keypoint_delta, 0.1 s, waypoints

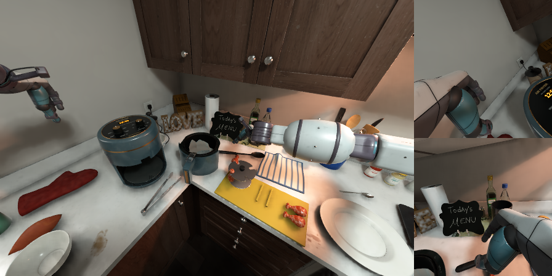R 179 477 646, -47 80 38, 62 0 78, 20, tips 21 30 153, 22 86 155, 9 54 92. L -549 218 461, -13 97 21, 51 25 -82, 49, tips 22 -23 153, 30 -93 154, 6 -93 154. Base. Head 0 36. Camera 1547, 0 59 81, 100 0 0

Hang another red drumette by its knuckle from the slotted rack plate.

R510499528502511445483511465i500500500m500500499 L500499499498499504503501497t500500500i500500500m500500500 B500500500 E496500
